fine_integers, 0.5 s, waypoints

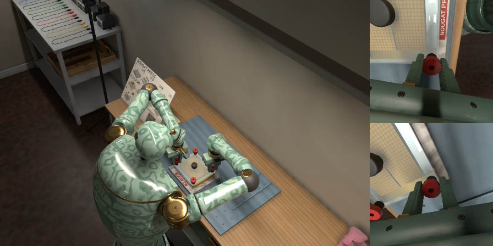R 448 -37 954, 0 0 -100, 97 -24 0, 28. L 322 110 953, 0 0 -100, -97 23 0, 27. Base. Camera -317 -775 2354, 43 55 -71, 80 -59 2
44803,-3715,95382,24753,19343,9,2826,32229,10998,95278,-19427,24664,-25,2704,0,0,0

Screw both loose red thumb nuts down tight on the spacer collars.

44856,-3709,95433,31268,2980,-15,1772,32184,10961,95321,-2928,31200,20,1777,-3,5,1
